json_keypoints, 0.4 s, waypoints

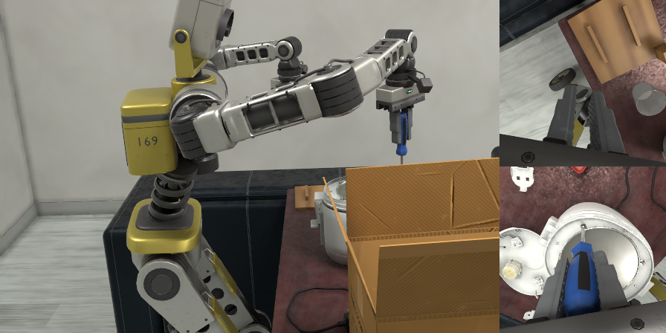R 496 -85 323, 3 2 -100, -80 -60 -3, 24. L 290 391 243, -1 0 -100, 69 -73 0, 15. Base. Camera 128 -1618 817, 1 94 -33, 100 -4 -7
{"right": {"points": [492.9, -86.6, 442.5, 513.6, -71.5, 323.2, 478.4, -97.7, 321.9]}, "left": {"points": [290.5, 390.9, 362.9, 301.6, 378.2, 242.9, 277.9, 403.3, 243.0]}, "base": [0.0, 0.0, 0.000]}

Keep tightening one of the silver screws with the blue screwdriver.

{"right": {"points": [492.3, -81.7, 435.9, 504.7, -84.9, 316.2, 485.4, -79.9, 315.7]}, "left": {"points": [291.2, 390.2, 362.8, 302.2, 377.5, 242.8, 278.5, 402.6, 242.9]}}
